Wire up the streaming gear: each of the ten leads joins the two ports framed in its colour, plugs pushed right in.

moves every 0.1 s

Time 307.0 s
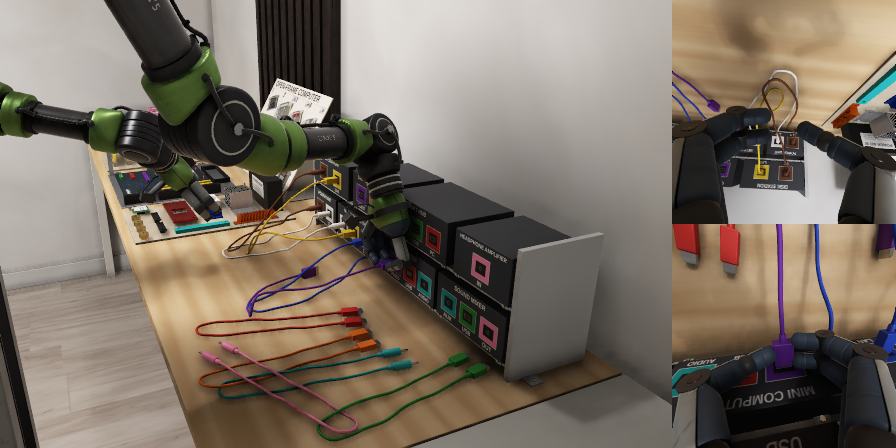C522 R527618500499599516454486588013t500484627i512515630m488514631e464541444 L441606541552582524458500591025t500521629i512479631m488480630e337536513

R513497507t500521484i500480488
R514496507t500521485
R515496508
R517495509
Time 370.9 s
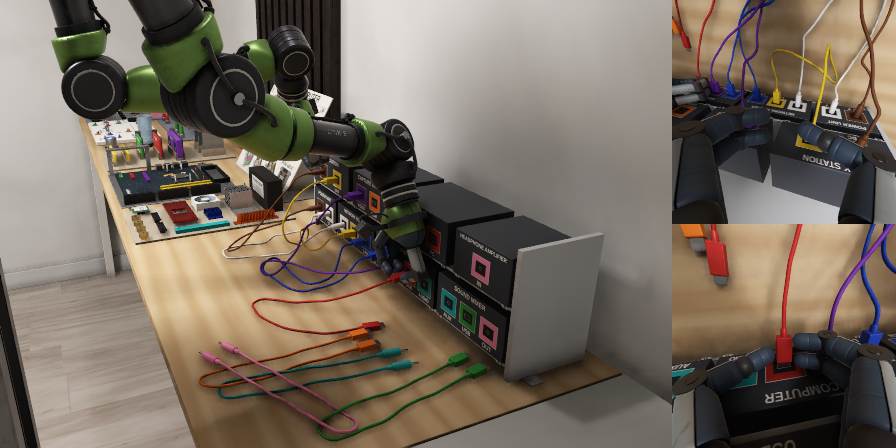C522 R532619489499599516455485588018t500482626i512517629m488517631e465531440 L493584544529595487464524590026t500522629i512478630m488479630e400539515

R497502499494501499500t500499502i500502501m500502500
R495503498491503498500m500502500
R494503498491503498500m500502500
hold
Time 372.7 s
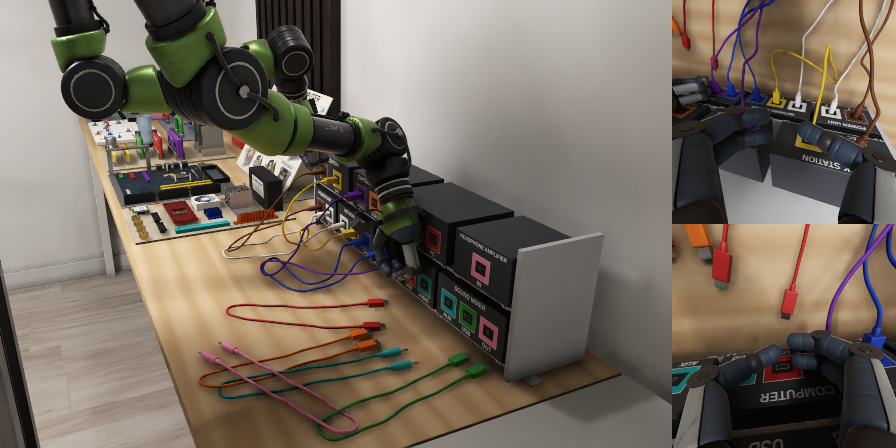C522 R531618489502600509458493590006t500490629i512511630m488515630e466529443 L493584544529595487464524590026t500522629i512478630m488479630e400539515

Rt500505500i500496500
Ri500495500m500501500
Rt500503498i500498499m500498499
Rt500510492i500492495m500491496
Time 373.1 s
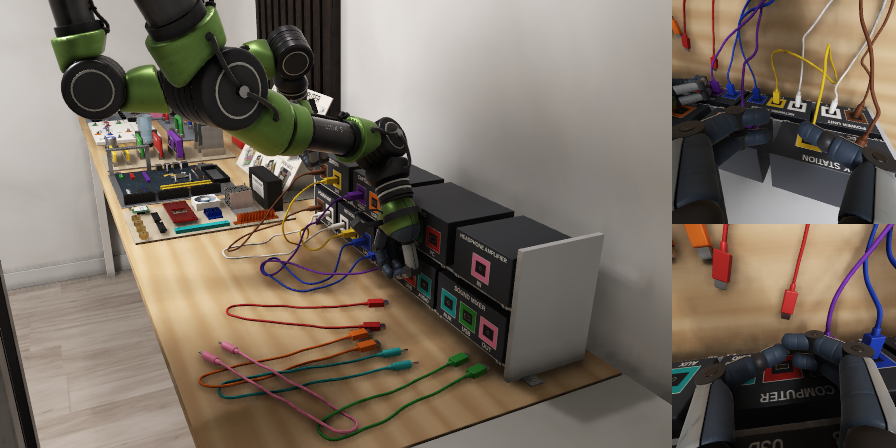C522 R531618489502600508458493590000t500495629i512506630m488515629e466529443 L493584544529595487464524590026t500522629i512478630m488479630e400539515

Rt500518484i500486490m500484492
Rt500521479i500482487m500479488
Rt500514488i500486491m500484493
Rt500509494i500489495m500491498
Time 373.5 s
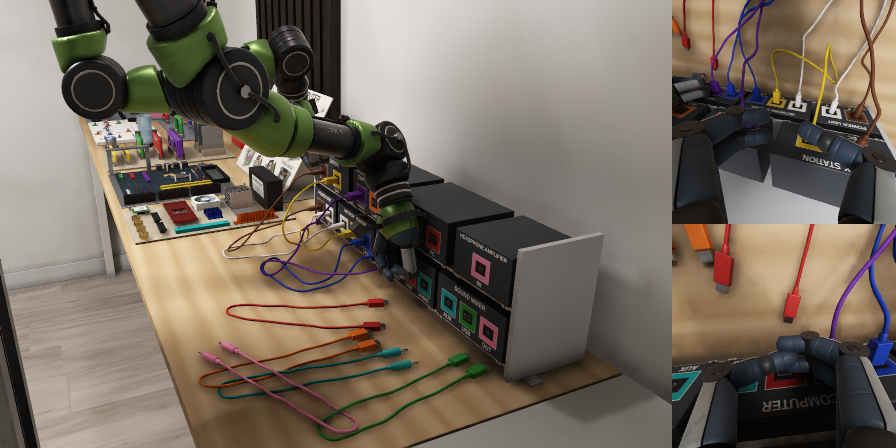C522 R531620488502600507458494590000t500504622i512502626m488505625e466529443 L493584544529595487464524590026t500522629i512478630m488479630e400539515

R500499500t500505497i500493497m500496499
R502498501500500499500t500502499i500495499m500498500
R505498503500500498500t500499500i500498500m500500501
R508498504t500496503i500501502m500503503
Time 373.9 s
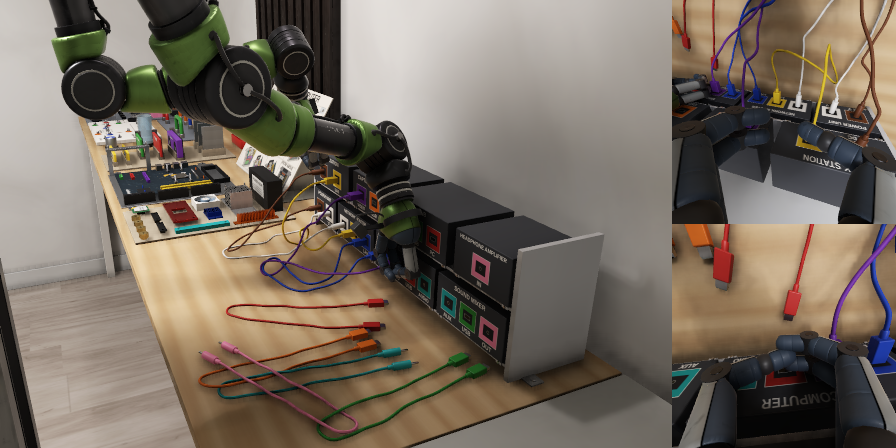C522 R531620488503600507458495590000t500502624i512501628m488505627e467528444 L493584543529595487464524590026t500522629i512478630m488479630e400539515

R510498505500500498500t500493504i500504503m500506503
R511497505
R512496506i500504502
R513496507t500495502
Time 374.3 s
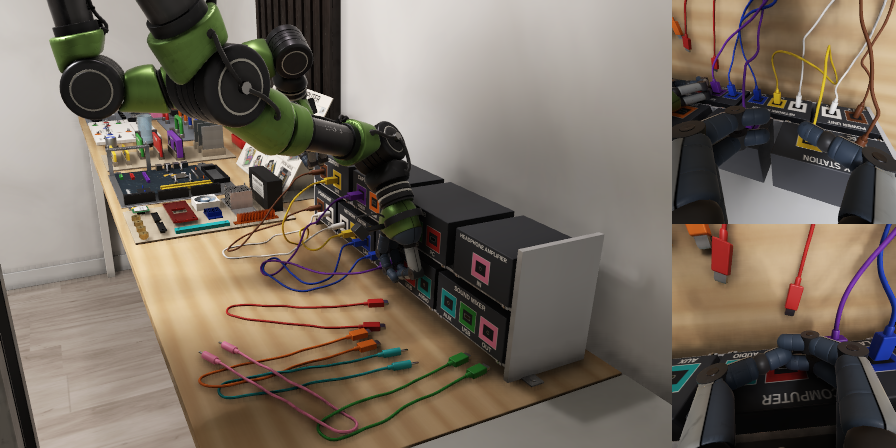C522 R533620489506600508457496590000t500498625i512502630m488507629e467528444 L493584543529595487464524590026t500522629i512478630m488479630e400539515

R514495508
Rm500504502
Rt500503498i500497498m500500501
R514495509500502503500t500514489i500489492m500492495
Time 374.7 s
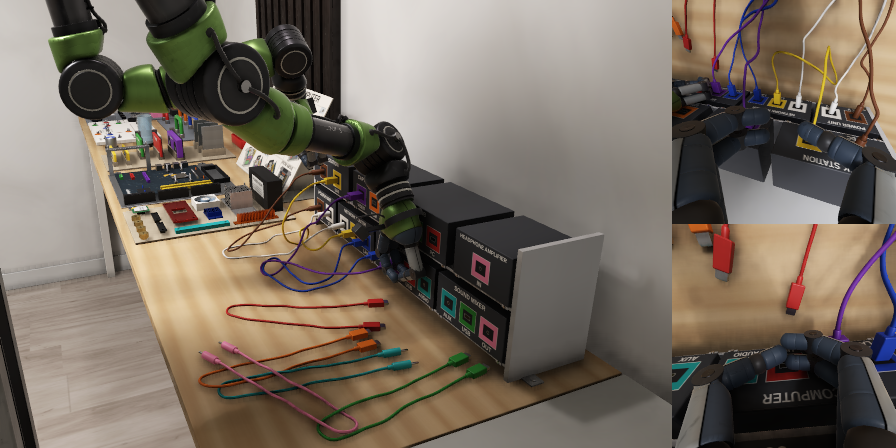C522 R533620488507600507456496590000t500495627i512505631m488507629e467528445 L492584543529595487464524590026t500522629i512478630m488479630e400539515

Rt500521481i500482486m500485490
Rt500518484
R514495508t500511490i500488493m500489493
R507496504t500507493i500492495m500492495
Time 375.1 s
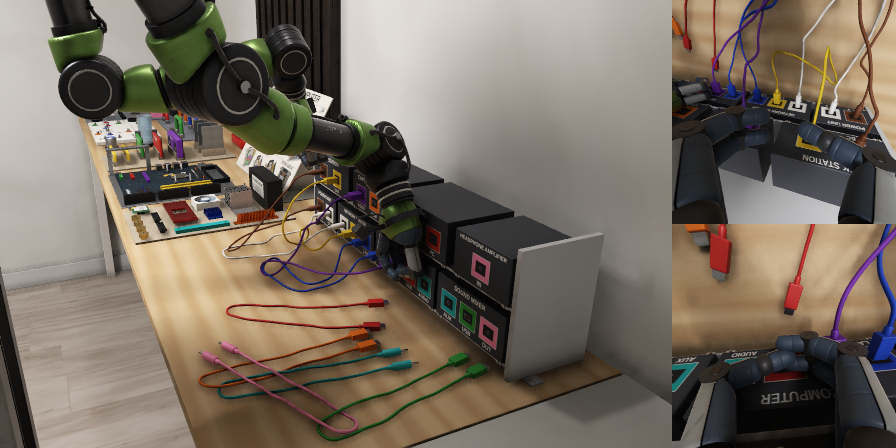C522 R533620489506599509456495590000t500502622i512501627m488505627e467528444 L492584543529595487464524590026t500522629i512478630m488479630e400539515

R493497498t500496499i500503500m500500499
R481496493t500482505i500515504m500510503
R473494489t500477506i500520505m500515504
R470494487m500515505
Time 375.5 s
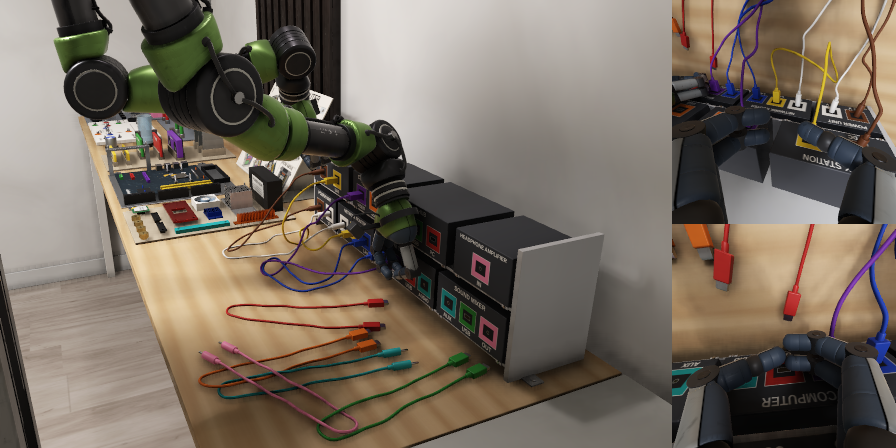C522 R530619488505600508457495590005t500488626i512512630m488509628e463531441 L494584544529595487464524590026t500522629i512478630m488479630e401539515

R472494489t500490503i500509502m500514504
R480496491t500497501i500503500m500508502
Rt500500501i500500499m500501500
Ri500499500m500497500
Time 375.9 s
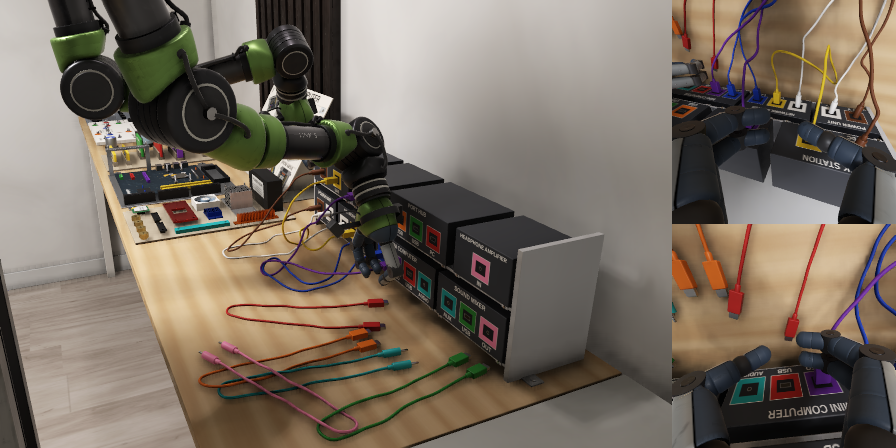C522 R522617485504600508458495591025t500479629i512520631m488522632e457534435 L493584543529595487464524590026t500522629i512478630m488479630e400539515

Rt500501500i500499500m500497499
Rt500501500
Ri500499500
R498499499m500499500
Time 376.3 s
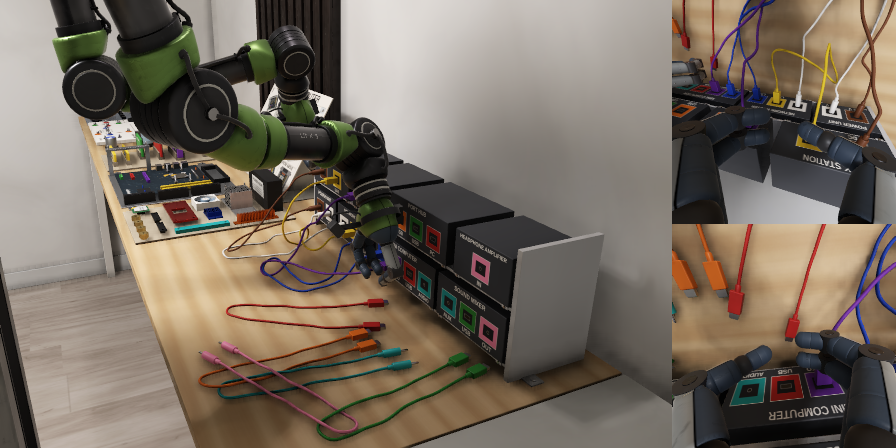C522 R522617484504600507458495591022t500480629i512519631m488519631e457534435 L493584544529595487464524590026t500522629i512478630m488479630e400539515

Rt500501501
R498500500
R498500500
Rt500501500
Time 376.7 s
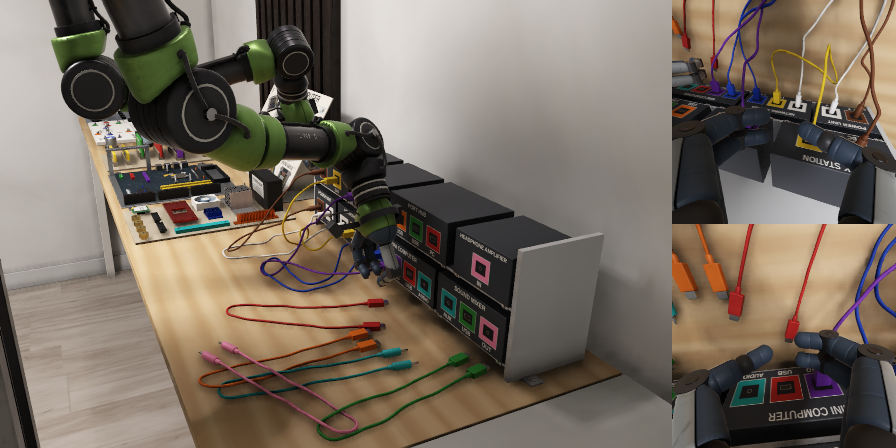C522 R522617484504600507458495591021t500480630i512519631m488518631e457534435 L493584543529595487464524590026t500522629i512478630m488479630e400539515

hold
hold
R499489496501500500500t500504500i500495500m500496500 L503500490t500504500i500497500m500497500
R501478490502500499500t500505500m500495500 L508501479501500501500
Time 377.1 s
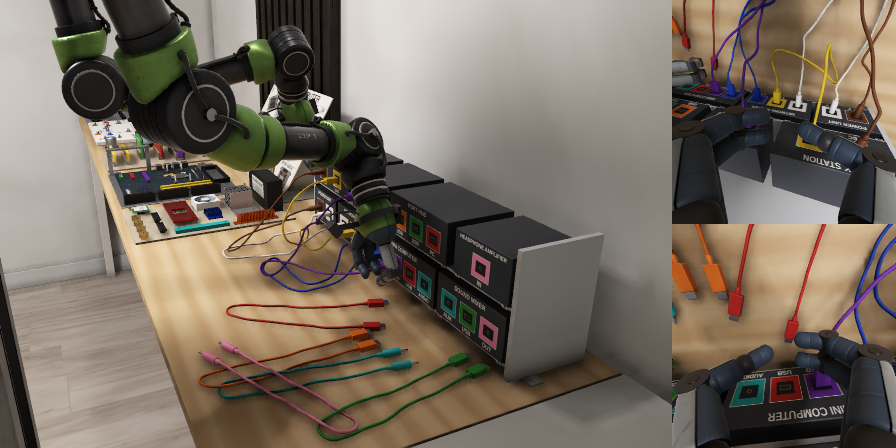C522 R521617484504600507458495591019t500482630i512518631m488518631e456535435 L493584543529595487464524590027t500523629i512478630m488479630e400539515

R503467475504499499500t500505500i500494500m500495500 L515502464502500503500t500503500
R505463459506499499500t500505500i500494500m500495500 L519503452503499504500
R507461445508499498500t500505500i500494500m500495500 L523505444504499505500
R508462438509499498500t500505500i500494500m500495500 L525505439505499506500
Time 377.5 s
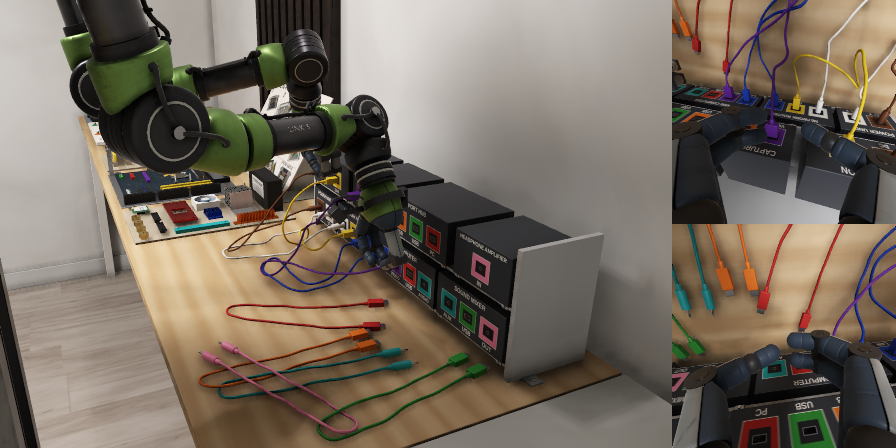C522 R523607476505599512457491590008t500487630i512512631m488512631e449538424 L499585532526596489463520590033t500526629i512476630m488476630e406538513

R509462435510499498500t500505500i500494500m500495500 L526505438506500506500
R509463435510499498500t500505500m500495500 L526505438505500506500
R508466439509499498500t500503498i500497498m500498498 L524505443504499505500
R506470446507499498500t500511492i500491494m500491495 L521504449503499504500
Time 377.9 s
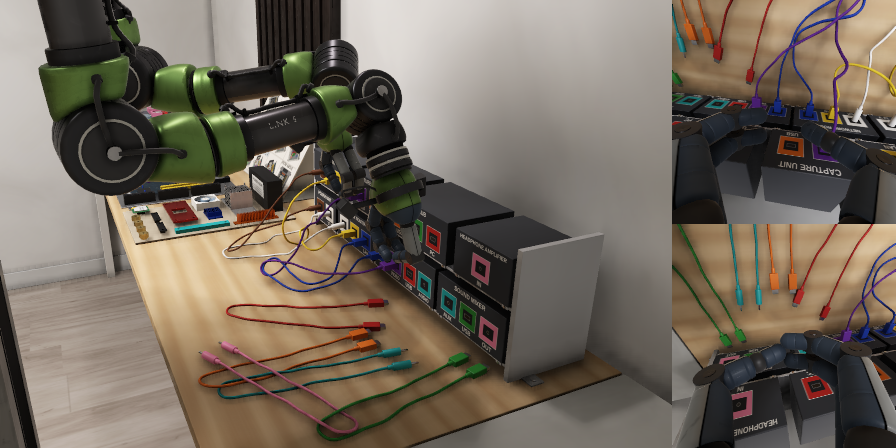C522 R527593451507596526456480587000t500494629i512505631m488506631e438540413 L509588508518598497461510591033t500526629i512475630m488476630e420535507

R505476457505499498500t500518484i500484489m500485490 L516503459503499503500
R503481468t500522479i500480486m500481487 L512502469
R501488481501500499500t500517486i500485490m500485491 L507501482
R500494491t500507496i500493497m500493497
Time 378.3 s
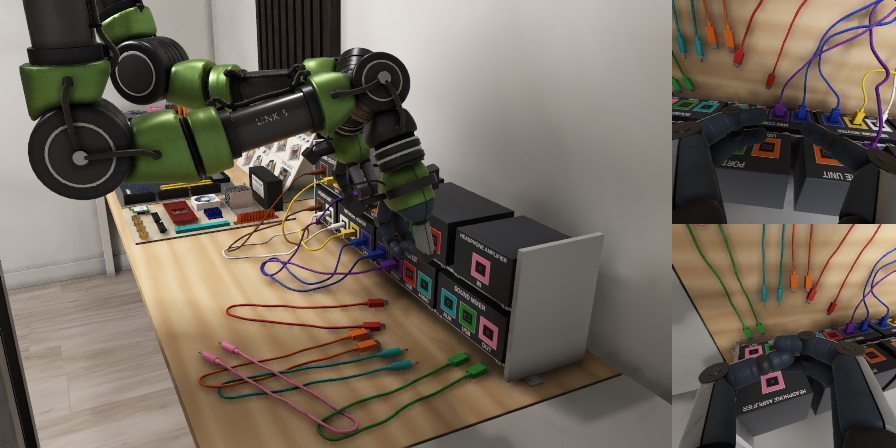C522 R529586439508595531454476586000t500501623i512499627m488500627e434540411 L514589496515599500459506591033t500526629i512475630m488476630e429531502

Rt500502500i500498500m500498500
Rt500499502i500501501m500501501
Rt500496503i500504502m500503502
Rt500495503i500504502m500503502
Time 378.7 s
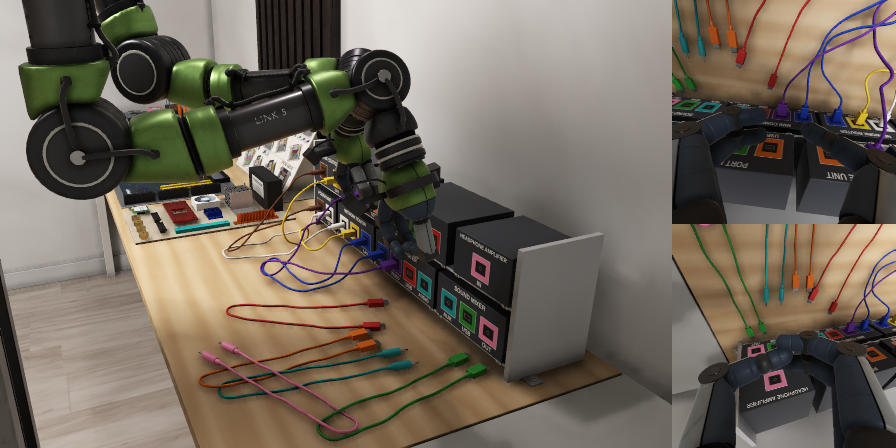C522 R529585438508595530455476586000t500499626i512502630m488503630e434540411 L514589496515599499460507591033t500526629i512475630m488476630e429530501

Rt500494503i500504502m500503502
Rt500495502
R499499502
Rt500498501i500501500m500501500
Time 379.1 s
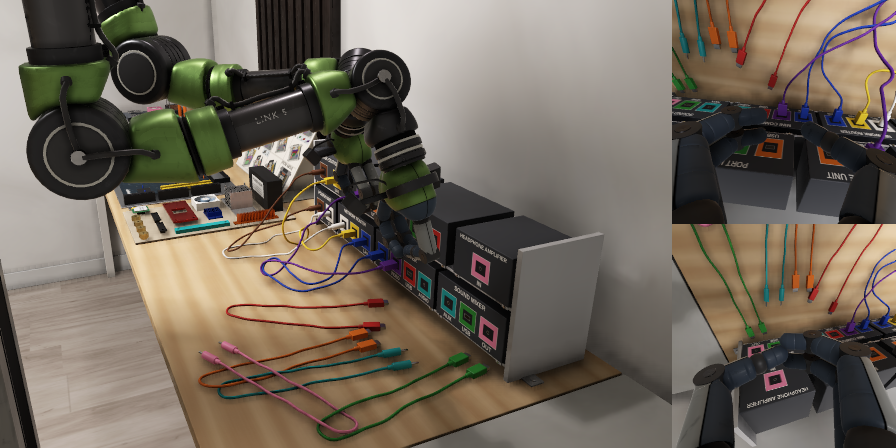C522 R529585438508595530455476586000t500495627i512505631m488505631e434540411 L514589496515599499460507591033t500526629i512475630m488476630e429530501

hold
Rt500509494i500492495m500493495
R499499500t500517485i500485489m500485489
Rt500519482i500483487m500483487
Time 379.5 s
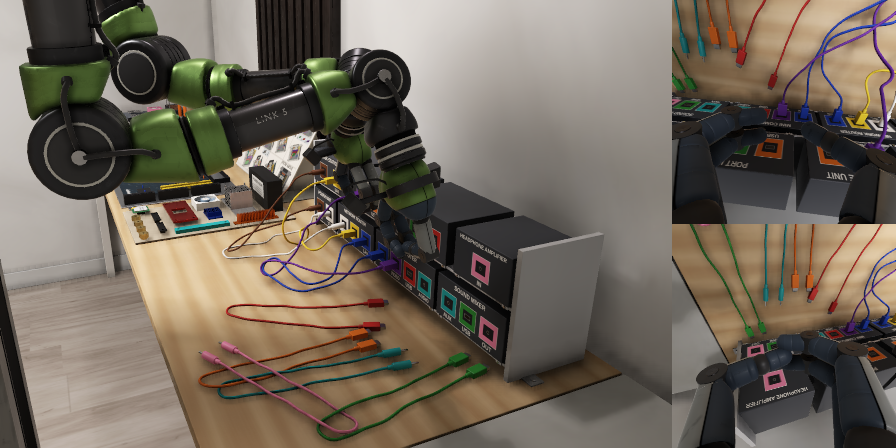C522 R529585438508595530455476586000t500499624i512501628m488501628e434540411 L514589496515599499460507591033t500526629i512475630m488476630e429530501

Rt500513488i500488491m500488491
Rt500508494i500493496m500493496 B500499500
Rt500504497i500496499m500496499 B500491500
Rt500501499i500499500m500499500 L499499500 B499480501
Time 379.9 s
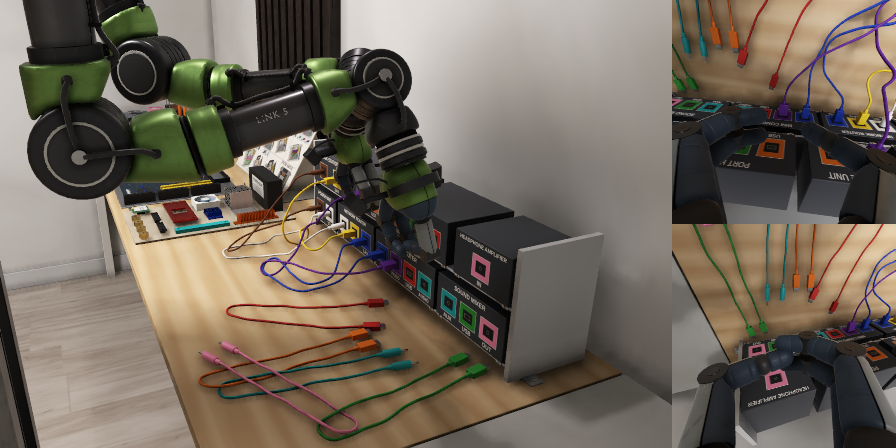C522 R529585437508595530455477586000t500500623i512500628m488500628e435540410 L515589495516599499460507591033t500526629i512475630m488476630e429530500

Rt500497501i500502502m500503502 B499473501
R501501495t500494503i500505503m500505503 B499478500
Ri500505503m500505503
hold
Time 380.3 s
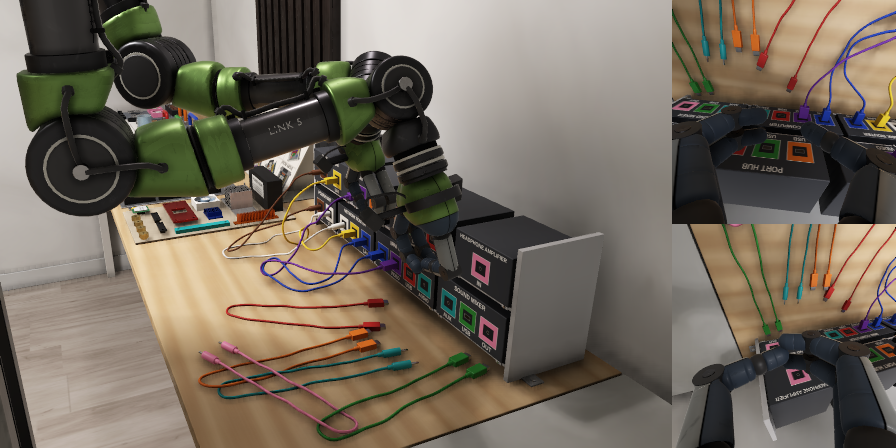C522 R534586427508595531455475586000t500495626i512505631m488505631e438540402 L519589484515599500460506591033t500526629i512475630m488476630e433530492

hold
Rt500506496i500494496m500495496 L495499508499500500500
Rt500516487i500486490m500486490
Rt500522480i500481485m500481485
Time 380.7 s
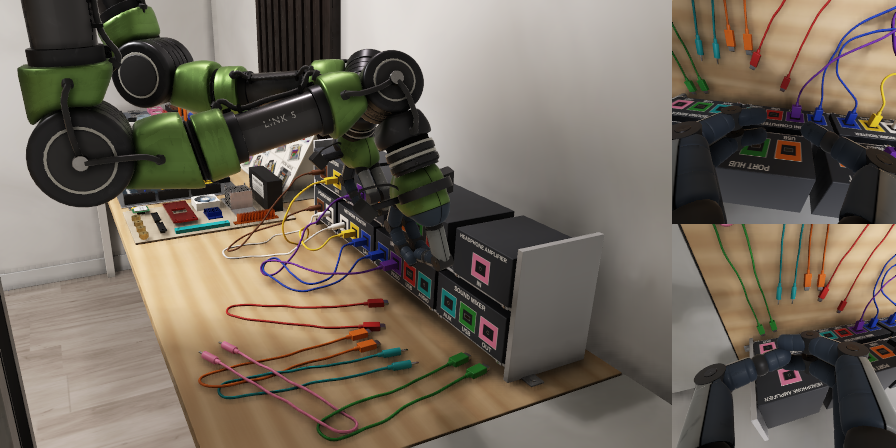C522 R532585431508595530454477586000t500499623i512501628m488502628e438540403 L517589489515599499459507591033t500526629i512475630m488476630e432530493

Rt500516486i500485489m500485489
Rt500511491i500490494m500490494
Rt500507495i500494497m500494497
Rt500504497i500496499m500496499
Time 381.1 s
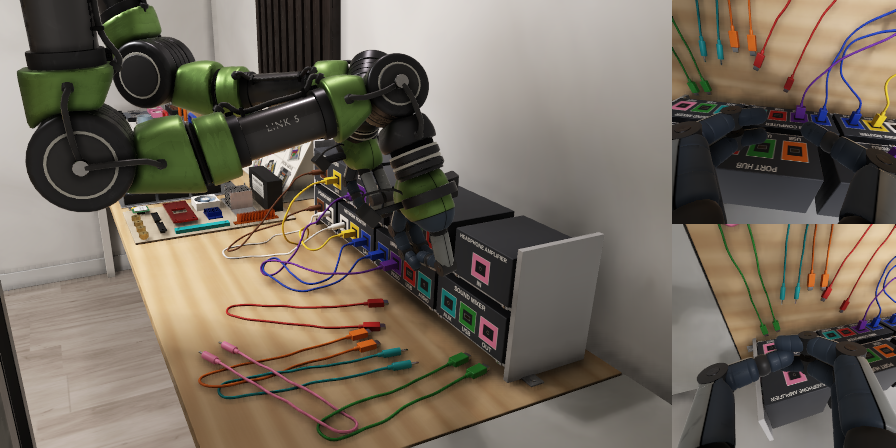C522 R533585429508595531455476586000t500500623i512500627m488500627e438540403 L518589487515599499460507591033t500526629i512475630m488476630e433530493

Rt500501500i500499501m500499501
Rt500497501i500502502m500502502
Rt500494503i500505503m500505503
R499503499t500494503i500506503m500505503e501503500 L499503499e501503500
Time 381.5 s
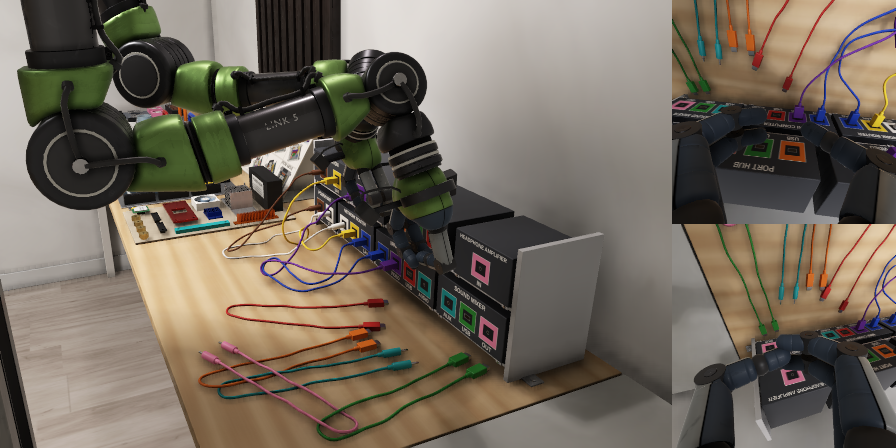C522 R532585430508595530454476586000t500497624i512502629m488503629e438540403 L518589487515599499460507591033t500526629i512475630m488476630e433530493

R499510500e501511500 L499510500e501510500
R499519500e501519500 L499519500e501519500
R499527501t500507496i500494497m500495497e501525500 L499527501e501524500
R499531501t500517487i500486490m500486490e500527500 L499531501e501526500
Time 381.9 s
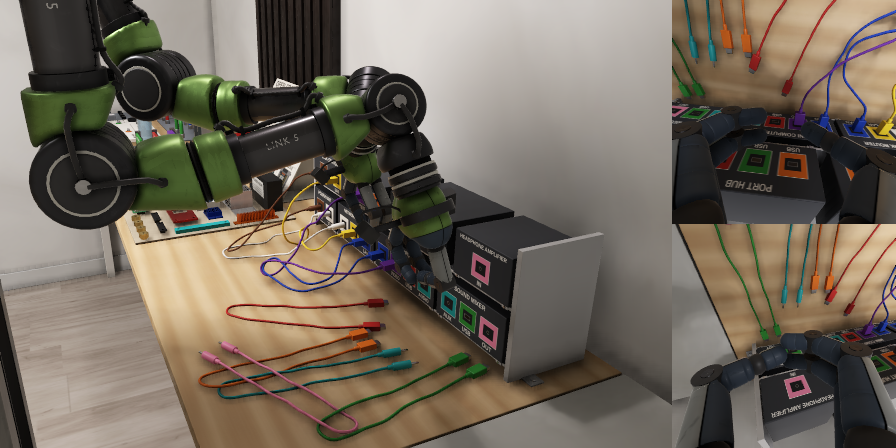C522 R533593430508595530455476586000t500496625i512504630m488504630e438545403 L518596487515599499460507591033t500526629i512475630m488476630e433535493

R499530501t500522480i500480485m500481485e500527500 L499530501e501526500
R499527500t500516486i500485489m500486489e500526500 L499527500e501526500
R498524500t500511491i500490494m500490494e501526500 L499525500e501526500
R498523500t500507495i500494497m500494497e501526500 L498523500e501526500
